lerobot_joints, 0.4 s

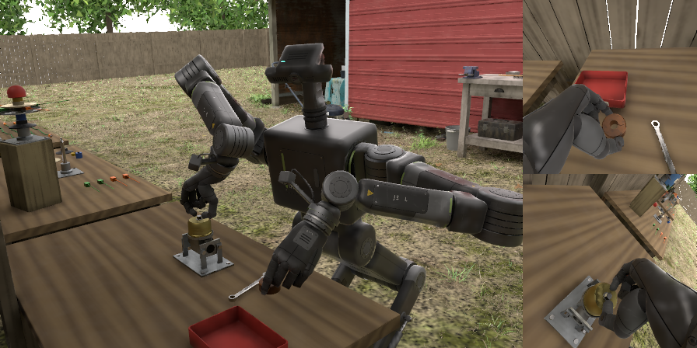R joints 145 -1 -123 93 123 -98 153, 439 -43 971, 0 0 -100, 13 -99 0, 8, tips 17 31 106, 18 64 108, 6 43 73, -10 40 62, -22 40 57. L joints 88 73 -70 129 60 -67 90, 490 232 922, 16 -45 -88, -94 -34 0, 24, tips 15 -18 124, 15 -69 125, 7 -45 63, -10 -43 56, -22 -42 51. Torso joints 184. Base. Camera 1068 800 1378, -68 -68 -28, -70 71 -4
{"right_j1.pos": 144.9, "right_j2.pos": -1.3, "right_j3.pos": -122.5, "right_j4.pos": 92.7, "right_j5.pos": 122.9, "right_j6.pos": -98.0, "right_j7.pos": 153.3, "right_grip.pos": 9, "right_thumb_x.pos": 17.4, "right_thumb_y.pos": 30.6, "right_thumb_z.pos": 106.2, "right_index_x.pos": 17.5, "right_index_y.pos": 64.1, "right_index_z.pos": 108.0, "right_middle_x.pos": 6.2, "right_middle_y.pos": 43.5, "right_middle_z.pos": 72.7, "right_ring_x.pos": -10.1, "right_ring_y.pos": 40.4, "right_ring_z.pos": 62.3, "right_little_x.pos": -22.1, "right_little_y.pos": 39.6, "right_little_z.pos": 56.8, "left_j1.pos": 88.0, "left_j2.pos": 72.7, "left_j3.pos": -70.2, "left_j4.pos": 129.1, "left_j5.pos": 60.4, "left_j6.pos": -66.7, "left_j7.pos": 90.0, "left_grip.pos": 25, "left_thumb_x.pos": 15.3, "left_thumb_y.pos": -17.7, "left_thumb_z.pos": 124.2, "left_index_x.pos": 15.1, "left_index_y.pos": -68.8, "left_index_z.pos": 125.2, "left_middle_x.pos": 6.6, "left_middle_y.pos": -44.7, "left_middle_z.pos": 62.5, "left_ring_x.pos": -9.8, "left_ring_y.pos": -42.9, "left_ring_z.pos": 56.0, "left_little_x.pos": -21.9, "left_little_y.pos": -42.4, "left_little_z.pos": 50.8, "t1.pos": 183.6, "forward.pos": 0.0, "left.pos": 0.0, "turn_left.pos": 0.0}

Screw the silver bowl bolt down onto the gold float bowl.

{"right_j1.pos": 147.0, "right_j2.pos": 5.3, "right_j3.pos": -122.3, "right_j4.pos": 99.1, "right_j5.pos": 117.0, "right_j6.pos": -96.0, "right_j7.pos": 146.4, "right_grip.pos": 25, "right_thumb_x.pos": 16.5, "right_thumb_y.pos": 20.3, "right_thumb_z.pos": 106.7, "right_index_x.pos": 16.5, "right_index_y.pos": 74.3, "right_index_z.pos": 107.1, "right_middle_x.pos": 6.2, "right_middle_y.pos": 43.2, "right_middle_z.pos": 74.0, "right_ring_x.pos": -10.1, "right_ring_y.pos": 40.4, "right_ring_z.pos": 65.1, "right_little_x.pos": -21.7, "right_little_y.pos": 39.6, "right_little_z.pos": 58.2, "left_j1.pos": 82.2, "left_j2.pos": 73.0, "left_j3.pos": -72.6, "left_j4.pos": 129.6, "left_j5.pos": 53.1, "left_j6.pos": -62.2, "left_j7.pos": 92.8, "left_grip.pos": 9, "left_thumb_x.pos": 16.2, "left_thumb_y.pos": -29.2, "left_thumb_z.pos": 122.7, "left_index_x.pos": 16.4, "left_index_y.pos": -57.3, "left_index_z.pos": 122.5, "left_middle_x.pos": 6.6, "left_middle_y.pos": -44.7, "left_middle_z.pos": 62.5, "left_ring_x.pos": -10.0, "left_ring_y.pos": -42.8, "left_ring_z.pos": 56.0, "left_little_x.pos": -21.5, "left_little_y.pos": -42.4, "left_little_z.pos": 50.7, "t1.pos": 183.6, "forward.pos": -0.1, "left.pos": -0.1, "turn_left.pos": 0.0}
